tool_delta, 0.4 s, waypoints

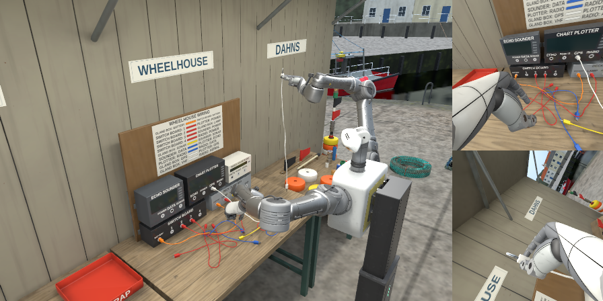R 309 299 1755, -86 -21 47, 48 1 88, 1, tips 16 38 134, 18 62 135, 7 49 68, -11 47 61. L 24 914 1335, 11 91 40, 96 0 -27, 16, tips 15 -28 134, 16 -74 136, 6 -47 80, -11 -43 71. Base. Camera 1168, -1 38 92, 100 3 0

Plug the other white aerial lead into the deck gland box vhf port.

R500495502500500500499t504538481i507465479m500500501r500500501 L497498500500500500499t500500500i500500500m500500500r500500500 B500501500
